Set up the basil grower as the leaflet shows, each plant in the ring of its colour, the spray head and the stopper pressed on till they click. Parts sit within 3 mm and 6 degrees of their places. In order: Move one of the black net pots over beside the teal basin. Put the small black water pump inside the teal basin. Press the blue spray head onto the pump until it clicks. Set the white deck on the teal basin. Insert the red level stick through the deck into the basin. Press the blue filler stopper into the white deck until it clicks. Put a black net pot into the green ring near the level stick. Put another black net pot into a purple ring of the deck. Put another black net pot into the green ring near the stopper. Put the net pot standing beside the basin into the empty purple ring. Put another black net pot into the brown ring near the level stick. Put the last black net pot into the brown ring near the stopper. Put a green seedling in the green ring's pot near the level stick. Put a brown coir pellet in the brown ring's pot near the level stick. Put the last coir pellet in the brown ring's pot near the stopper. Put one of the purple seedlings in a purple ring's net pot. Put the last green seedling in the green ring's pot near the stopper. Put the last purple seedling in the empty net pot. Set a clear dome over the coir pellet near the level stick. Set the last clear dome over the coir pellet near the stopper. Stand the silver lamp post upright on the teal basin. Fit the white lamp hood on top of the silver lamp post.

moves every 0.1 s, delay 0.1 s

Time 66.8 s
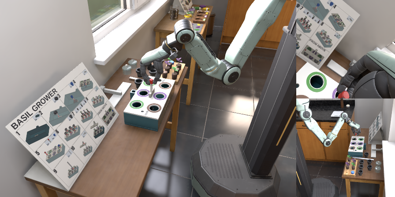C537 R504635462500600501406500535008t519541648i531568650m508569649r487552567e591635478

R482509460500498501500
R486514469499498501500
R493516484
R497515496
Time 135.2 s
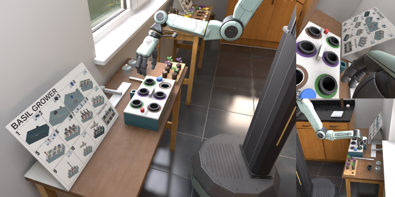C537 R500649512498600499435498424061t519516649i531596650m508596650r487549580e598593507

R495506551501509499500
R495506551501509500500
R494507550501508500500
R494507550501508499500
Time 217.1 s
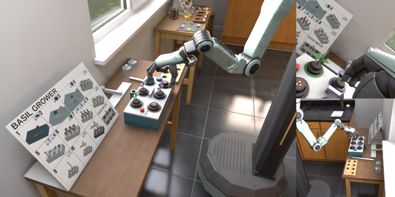C537 R515642469483599502406483530069t519512649i531600650m508600650r487548580e621635495

hold
R498492506499502500500
R496485515499505500500
R491487528498507500500
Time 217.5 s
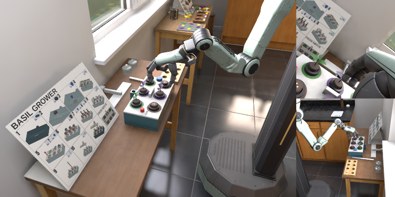C537 R515639470483599502407484532069t519512649i531600650m508600650r487548580e620634495

R487493540497509500500
R485499548497511500500
R485503550498511500500
R485505549498511500500
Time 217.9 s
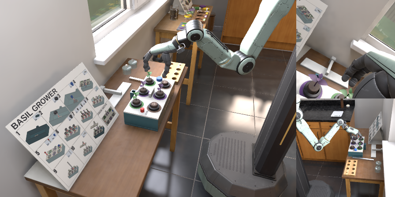C537 R510637486484599500412485544069t519512649i531600650m508600650r487548580e616633498

R484506548497511500500
R484508549497511501500
R485510549498511501500
R485510549498511500500
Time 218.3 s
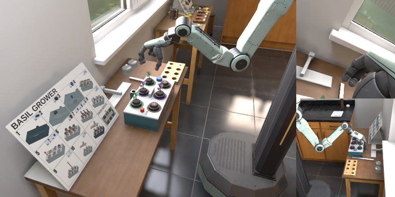C537 R502640511484599497421489561069t519512649i531600650m508600650r487548580e612632504

R485510548498511500500
R485511548498511501500
R485511548498511501500
R485512548498511501500
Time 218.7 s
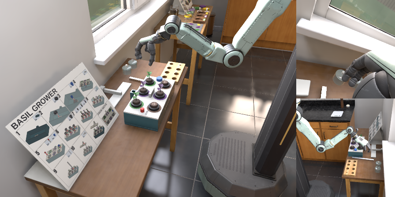C537 R496644530483599496431491572069t519512649i531600650m508600650r487548580e606630510

R485512548497512501500
R485512548497511500500
R485512548498511500500
R485513547498511501500
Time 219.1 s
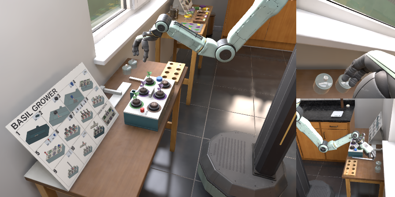C537 R489650552483598494444496583069t519512649i531600650m508600650r487548580e599626517

R485514546498511501500
R488516539498510501500
R491517529499508501500
R493516516500506500500
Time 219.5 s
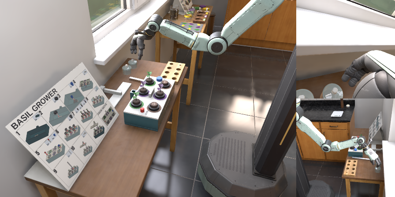C537 R483656572481598492459500591069t519512649i531600650m508600650r487548580e591620526

R495513505
R497508499501501501500
hold
hold
